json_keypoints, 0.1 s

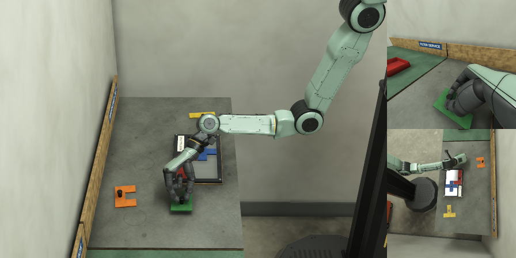R 639 231 40, -13 58 -81, 97 22 0, 3, tips 20 40 148, 21 73 149, 8 52 84, -13 49 75. Camera 586 1726 1344, 1 -82 -57, -100 -1 0
{"arm": {"points": [654.4, 161.4, 136.8, 627.6, 228.2, 40.1, 650.3, 233.4, 40.2], "thumb": [19.6, 40.1, 147.8], "index": [21.4, 72.5, 149.3], "middle": [8.3, 52.3, 84.0], "ring": [-13.4, 48.5, 74.5]}}

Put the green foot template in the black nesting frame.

{"arm": {"points": [654.5, 161.3, 149.1, 629.2, 228.6, 52.5, 648.7, 233.1, 52.5], "thumb": [20.8, 47.3, 145.7], "index": [22.4, 65.6, 147.1], "middle": [8.3, 52.3, 80.0], "ring": [-13.4, 49.0, 71.6]}}
